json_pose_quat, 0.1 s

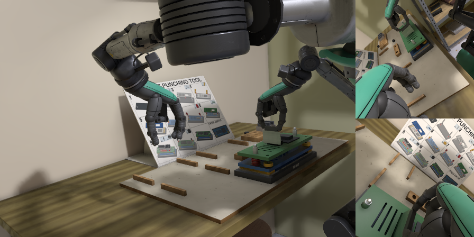R 373 -75 948, 4 0 -100, 100 -1 4, 22, tips 15 22 124, 15 73 125, 6 45 63, -10 43 55, -22 42 51. L 407 312 1001, -1 0 -100, 1 100 0, 48, tips 15 -15 124, 23 -78 125, 7 -78 126, -10 -40 66, -21 -39 59. Base. Camera -152 800 1178, 71 -67 -18, -70 -71 -9
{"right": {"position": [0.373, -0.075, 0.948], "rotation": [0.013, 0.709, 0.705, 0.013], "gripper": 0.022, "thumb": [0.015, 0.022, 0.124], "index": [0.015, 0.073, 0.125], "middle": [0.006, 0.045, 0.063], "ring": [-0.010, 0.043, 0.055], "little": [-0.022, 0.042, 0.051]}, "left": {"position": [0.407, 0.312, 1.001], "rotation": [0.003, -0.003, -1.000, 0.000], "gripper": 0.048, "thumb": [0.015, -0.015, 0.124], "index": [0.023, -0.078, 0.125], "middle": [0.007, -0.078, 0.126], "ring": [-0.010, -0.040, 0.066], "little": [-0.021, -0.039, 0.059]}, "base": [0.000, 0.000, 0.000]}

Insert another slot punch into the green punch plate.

{"right": {"rotation": [0.013, 0.710, 0.703, 0.013], "gripper": 0.007, "thumb": [0.016, 0.035, 0.121], "index": [0.017, 0.059, 0.122], "middle": [0.007, 0.045, 0.063], "ring": [-0.010, 0.043, 0.056], "little": [-0.021, 0.042, 0.051]}, "left": {"position": [0.407, 0.313, 1.001], "index": [0.024, -0.078, 0.125], "middle": [0.007, -0.079, 0.125], "little": [-0.022, -0.040, 0.059]}}
